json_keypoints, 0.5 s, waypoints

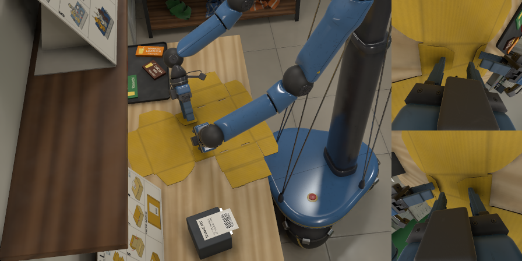R 575 1 40, -1 62 -79, 5 -78 -62, 54. L 566 118 41, 8 -61 -79, 6 -79 62, 54. Base. Camera 790 1289 1580, -11 -61 -78, -96 28 -8
{"right": {"points": [576.3, -73.5, 134.6, 573.2, 30.0, 63.4, 577.0, -28.5, 17.3]}, "left": {"points": [557.3, 191.4, 135.2, 568.5, 88.8, 63.6, 564.2, 147.2, 17.8]}, "base": [0.0, 0.0, 0.000]}

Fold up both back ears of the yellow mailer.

{"right": {"points": [570.9, -107.4, 187.3, 568.1, -5.4, 113.8, 572.2, -65.3, 68.8]}, "left": {"points": [547.8, 223.8, 188.1, 558.4, 122.6, 114.3, 554.7, 182.6, 69.5]}}
